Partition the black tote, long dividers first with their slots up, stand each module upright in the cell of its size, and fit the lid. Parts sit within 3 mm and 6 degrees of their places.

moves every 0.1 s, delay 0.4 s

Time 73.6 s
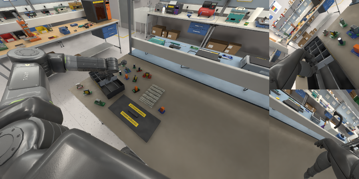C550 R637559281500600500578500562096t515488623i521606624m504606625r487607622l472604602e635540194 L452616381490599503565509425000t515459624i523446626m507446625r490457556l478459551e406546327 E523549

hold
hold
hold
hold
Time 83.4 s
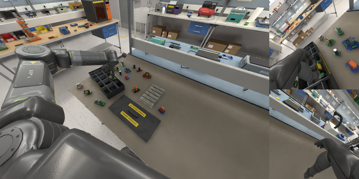C550 R637559281500600500578500562096t515488623i521606624m504606625r487607622l472604602e635540194 L455617396500600502566501425018t515476624i516430625m506455563r490457556l478458551e411545330 E523549

L499512500t500497499i500503499e505502503
L500507500t500501500i500499500
L500503499t500501500i500499500
Lt500502500i500498500
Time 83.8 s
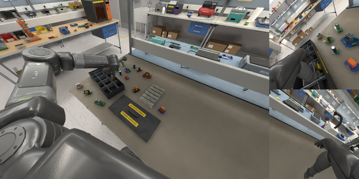C550 R637559281500600500578500562096t515488623i521606624m504606625r487607622l472604602e635540194 L455623396500600502566501425018t515476624i516430625m506455563r490457556l478458551e412548331 E523549

hold
hold
hold
L500492500
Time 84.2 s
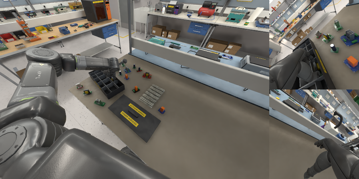C550 R637559281500600500578500562096t515488623i521606624m504606625r487607622l472604602e635540193 L455627396500600502566502425021t515478624i515428625m506455563r490457556l478458551e414549331 E523549

L500484500t500497500i500501500m500501511r500503510l501503509
L501475502500503501500t500496500i500503500
L502473504500507503500t500496500
L506479509501517507500i500503500
L509489514501526511500t500501500i500499500
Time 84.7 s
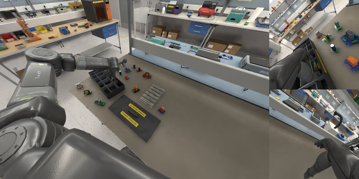C550 R637559281500600500578500562096t515488623i521606624m504606625r487607622l472604602e635540194 L455626396500600502566502425022t515479624i515427625m506456563r490457556l478459551e413548331 E523549

L511497518500532513500t500496500i500503500l500499499e507494504
L512499519500533513500t500499500i500500501l500499500
L512499518501533513500t500499500i500501500
L512500517501533513500t500493499i500507499m500500499r500500499l501500499
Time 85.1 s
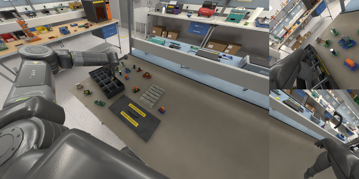C550 R637559281500600500578500562096t515488623i521606624m504606625r487607622l472604602e635540194 L457617399494600503553506416016t515475624i515430625m506457574r490460566l479462560e412545331 E523549

L511500517501533513500t500501500i500502500m500500501r500500501l501500500
L511500517501533514500m500500501r500500501e504495502
L511500517501533514500l500500501
L511500517501533513500
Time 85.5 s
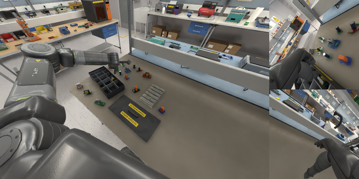C550 R637559281500600500578500562096t515488623i521606624m504606625r487607622l472604602e634540193 L461617406479597509510512401014t515473624i515430625m506456574r490460566l478461559e414544331 E523549

L510502517500532512500e504505502
L509505515500530511500
L506510510501521508500
L502512505501511505500
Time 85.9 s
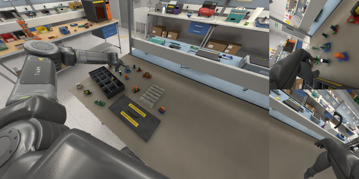C550 R637559281500600500578500562096t515488623i521606624m504606625r487607622l472604602e635540194 L465617414467592522463509408014t515474624i516432625m506457574r490460566l479461560e417542333 E523549

L500509501
L500503500500501500500
hold
hold
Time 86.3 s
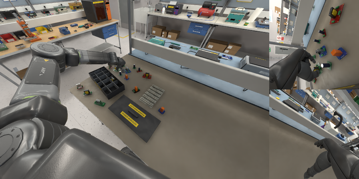C550 R637560281500600500578500562096t515488623i521606624m504606625r487607622l472604602e635540193 L468620420465587535433502426015t515474624i516432625m506457574r490460566l479461560e419545334 E523549

hold
L500504499
L500509499
L500513499
L500512499500501500500t500497500i500503500
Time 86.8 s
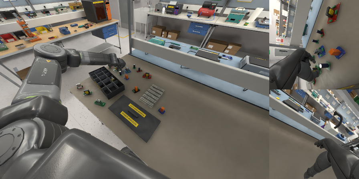C550 R637560281500600500578500562096t515488623i521606624m504606625r487607622l472604602e635540193 L468622420465587535431502427015t515474624i516432625m506457574r490460566l479461560e420546334 E523549

L500509499t500495500i500505500
L499506500i500505500
Lt500496500i500505500
Lt500497500i500505500
